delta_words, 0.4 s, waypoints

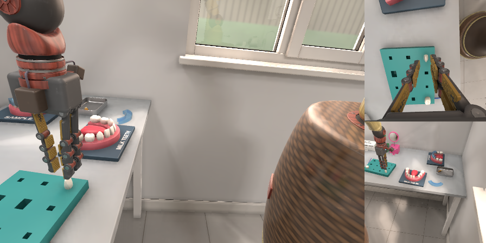R -214 266 328, 1 100 1, 100 0 -9, 26. Camera 1153, 4 42 91, 100 -10 0

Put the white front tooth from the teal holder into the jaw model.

R right 3 down 30 away 4 tipnear 1
